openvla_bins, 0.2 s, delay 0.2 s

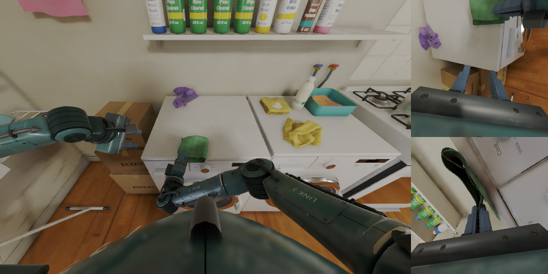R -100 75 607, 10 -67 74, -34 67 66, 4. L -252 4 494, 16 14 98, -21 97 -11, 39. Base. Head 0 45. Camera 1358, 0 -71 -71

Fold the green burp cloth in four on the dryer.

127 131 128 125 134 122 12 128 128 128 128 128 128 91 128 128 128 128 128
